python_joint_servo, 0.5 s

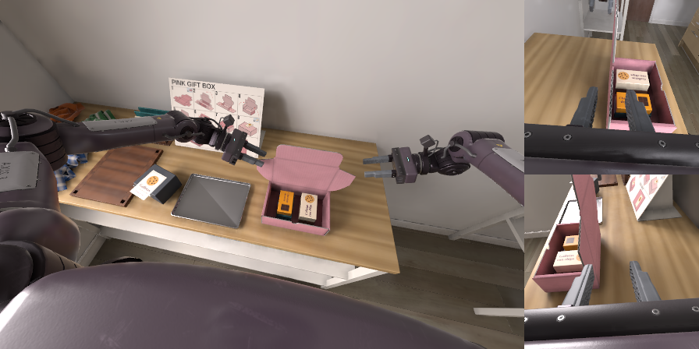R joints 76 45 -96 47 -64 69 8, 574 -251 1046, 0 91 -40, 100 0 0, 45. L joints 82 54 -109 87 -17 47 54, 529 104 1060, 0 -91 -41, -100 0 0, 35. Torso joints 855. Base. Head 12 55. Camera 128 15 1555, 56 12 -82, 21 -98 0
right.servo_j([1.320, 0.790, -1.673, 0.816, -1.116, 1.212, 0.135])
right.gripper.move(0.045)
left.servo_j([1.426, 0.947, -1.896, 1.526, -0.296, 0.828, 0.937])
left.gripper.move(0.035)
torso.move(0.855)
base.move(0.000, 0.000, 0.000)
head.move(0.210, 0.959)

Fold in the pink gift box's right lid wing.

right.servo_j([1.320, 0.791, -1.670, 0.819, -1.118, 1.210, 0.135])
left.servo_j([1.389, 0.808, -1.852, 1.557, -0.247, 0.663, 1.030])
left.gripper.move(0.034)
